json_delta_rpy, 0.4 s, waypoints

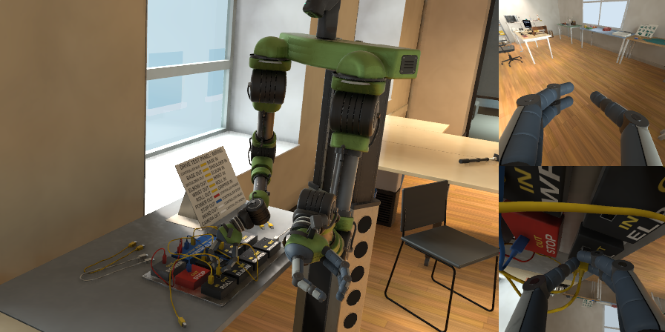R 287 -117 66, 48 35 -81, -78 59 -21, 2, tips 0 -11 144, 12 2 143, -12 14 147. L 467 635 427, 16 93 -35, 98 -20 -8, 24, tips 0 21 145, 12 -20 147, -12 -20 146. Base. Camera 1066 1283 927, -50 -81 -29, -86 51 7

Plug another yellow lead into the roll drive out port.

{"right": {"position": {"x": -0.5, "y": -0.1, "z": -6.0}, "rotation": {"roll": 0.0, "pitch": 0.0, "yaw": 0.5}, "grip": 0.00, "thumb": {"thumb_x": 0.0, "thumb_y": 10.0, "thumb_z": -3.1}, "index": {"index_x": 0.0, "index_y": -1.0, "index_z": 0.0}, "middle": {"middle_x": 0.0, "middle_y": -17.0, "middle_z": -7.5}}, "left": {"position": {"x": 0.1, "y": 0.0, "z": -0.2}, "thumb": {"thumb_x": 0.0, "thumb_y": 0.6, "thumb_z": -0.1}, "index": {"index_x": 0.0, "index_y": -0.4, "index_z": -0.3}, "middle": {"middle_x": 0.0, "middle_y": -0.7, "middle_z": 0.7}}}
